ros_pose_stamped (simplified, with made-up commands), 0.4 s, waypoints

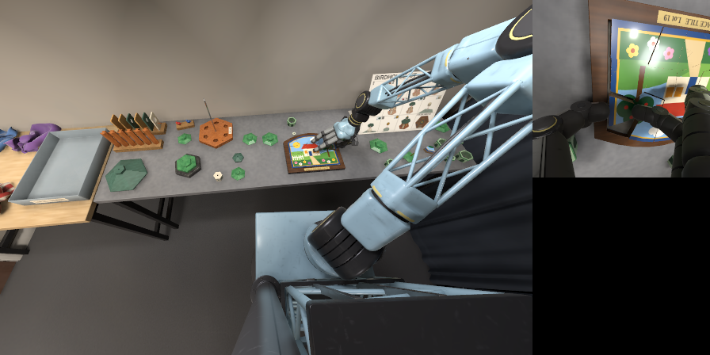R 573 -169 32, -3 23 -97, -7 97 23, 30, tips 0 -28 158, 30 106 172, 0 25 160, -30 100 174. Base. Head -2 63. Camera 3 201 804, 45 -1 -89, -3 -100 0
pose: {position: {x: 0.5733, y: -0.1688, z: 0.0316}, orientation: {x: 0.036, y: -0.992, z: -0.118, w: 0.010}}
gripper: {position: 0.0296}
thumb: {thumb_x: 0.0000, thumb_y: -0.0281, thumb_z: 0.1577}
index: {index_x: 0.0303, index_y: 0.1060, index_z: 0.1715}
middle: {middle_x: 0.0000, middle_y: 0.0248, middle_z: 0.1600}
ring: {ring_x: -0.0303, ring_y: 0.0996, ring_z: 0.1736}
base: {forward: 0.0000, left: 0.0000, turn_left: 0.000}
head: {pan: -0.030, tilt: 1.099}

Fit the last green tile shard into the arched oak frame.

pose: {position: {x: 0.5724, y: -0.1678, z: 0.0315}, orientation: {x: 0.039, y: -0.992, z: -0.117, w: 0.014}}
gripper: {position: 0.0258}
thumb: {thumb_x: 0.0000, thumb_y: -0.0276, thumb_z: 0.1572}
index: {index_x: 0.0303, index_y: 0.1080, index_z: 0.1705}
middle: {middle_x: 0.0000, middle_y: 0.0228, middle_z: 0.1595}
ring: {ring_x: -0.0303, ring_y: 0.1004, ring_z: 0.1737}
head: {pan: -0.028, tilt: 1.099}
